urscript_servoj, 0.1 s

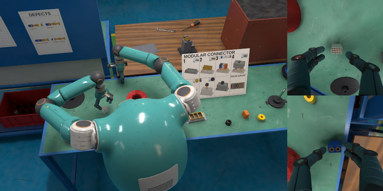R joints 81 24 -59 55 71 -90 52, 577 -76 49, 0 0 -100, 99 -13 0, 46, tips 0 -32 146, 12 31 146, -12 31 146. L joints 71 46 -61 116 -103 96 -160, 376 98 74, -1 0 -100, -48 88 0, 54, tips 0 36 145, 12 -35 147, -12 -35 147. Torso joints 481. Base. Camera -519 172 1221, 59 -22 -78, -37 -93 -2
servoj([1.4104, 0.4187, -1.0347, 0.9568, 1.2437, -1.5754, 0.8998]) # right
rq_move(163) # right
set_thumb([0.000, -0.032, 0.146]) # right
set_index([0.012, 0.031, 0.146]) # right
set_middle([-0.012, 0.031, 0.146]) # right
servoj([1.2392, 0.7942, -1.0722, 2.0167, -1.7996, 1.6708, -2.7960]) # left
rq_move(146) # left
set_thumb([0.000, 0.036, 0.145]) # left
set_index([0.012, -0.035, 0.147]) # left
set_middle([-0.012, -0.035, 0.147]) # left
set_torso([0.481])
set_base([0.000, 0.000, 0.0000])

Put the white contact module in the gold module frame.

rq_move(196) # right
set_thumb([0.000, -0.024, 0.145]) # right
set_index([0.012, 0.024, 0.146]) # right
set_middle([-0.012, 0.024, 0.146]) # right
rq_move(145) # left
